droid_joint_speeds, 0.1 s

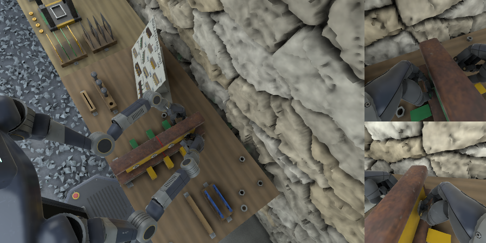R joints 18 41 -46 49 69 -37 8, 655 -37 89, -1 71 -71, 100 0 -1, 7, tips 15 32 124, 15 64 125, 7 43 72, -10 40 64, -21 39 57. L joints -31 53 63 51 -14 -60 -13, 657 52 92, -10 -44 -89, -99 0 11, 15, tips 15 -26 124, 15 -67 125, 7 -45 63, -10 -42 56, -22 -42 50. Torso joints 669. Base. Camera 321 -341 1286, 27 30 -91, 83 -55 7

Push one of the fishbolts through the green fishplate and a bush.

[0.00, 0.00, 0.00, 0.00, 0.01, 0.00, -0.01, 0.93, 0.000, 0.000, 0.000, 0.000, 0.000, 0.000, 0.000, 0.000, 0.000, 0.001, 0.000, 0.010, -0.002, 0.000, 0.010, -0.36, -0.27, 0.20, 0.43, 0.44, 0.36, -0.42, 1.00, 0.000, 0.000, 0.000, 0.000, 0.000, 0.000, 0.000, 0.000, 0.000, 0.000, 0.000, 0.000, 0.000, 0.000, 0.000, 0.002, 0.000, 0.000, 0.00]
